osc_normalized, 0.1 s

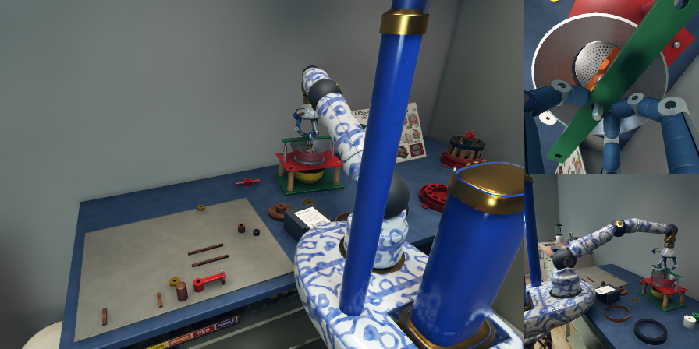R 656 -154 201, -1 -1 -100, 100 -10 -1, 17, tips 0 -32 133, 4 6 132, -9 6 129. Base. Camera -415 500 686, 82 -34 -47, -39 -92 0

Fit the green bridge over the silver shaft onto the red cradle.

[-0.003, 0.002, -0.025, 0.000, 0.000, 0.000, 0.97, 0.000, 0.000, 0.000, 0.000, 0.000, 0.000, 0.000, 0.000, 0.000, 0.000, 0.000, 0.000]
